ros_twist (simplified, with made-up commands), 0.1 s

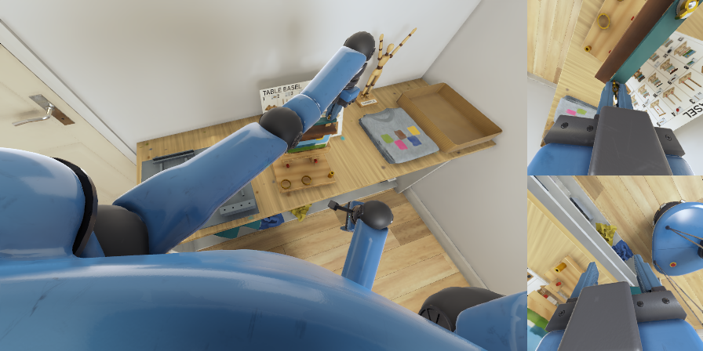R 360 -245 854, 25 -2 -97, -97 2 -25, 66. L 666 -114 1057, 0 0 -100, 63 77 0, 12. Base. Camera 94 14 1558, 47 10 -88, 21 -98 0

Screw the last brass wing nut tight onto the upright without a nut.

right_twist: {linear: {x: 0.000, y: 0.000, z: 0.000}, angular: {x: 0.00, y: 0.00, z: 0.00}}
right_gripper: {position: 0.066}
left_twist: {linear: {x: 0.000, y: 0.000, z: 0.000}, angular: {x: -0.01, y: 0.00, z: -0.61}}
left_gripper: {position: 0.001}
cmd_vel: {linear: {x: 0.000, y: 0.000}, angular: {z: 0.00}}
